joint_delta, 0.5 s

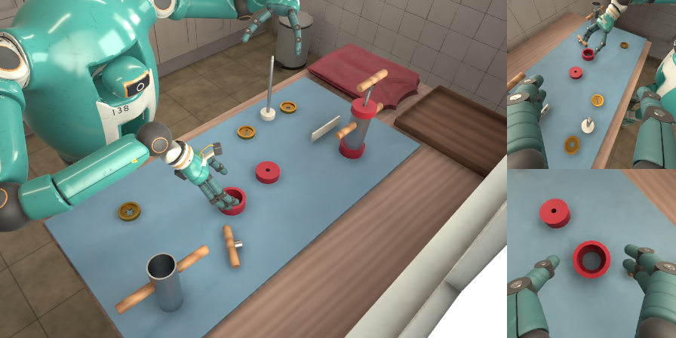R joints 64 50 -50 114 59 -65 114, 509 -49 948, 43 46 -78, 74 -68 1, 91, tips 0 -55 145, 12 53 147, -12 53 147. L joints 32 68 18 106 -62 92 -124, 404 293 1148, 22 -78 -59, -96 -28 1, 126, tips 0 75 145, 12 -74 147, -12 -74 147. Torso joints 478. Base. Camera 893 -536 1683, -36 57 -73, 82 57 4

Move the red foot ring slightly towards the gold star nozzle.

R492488477484470528508499t500500499i500500500m500500500 L501502502501501500501500 T499 B500500500
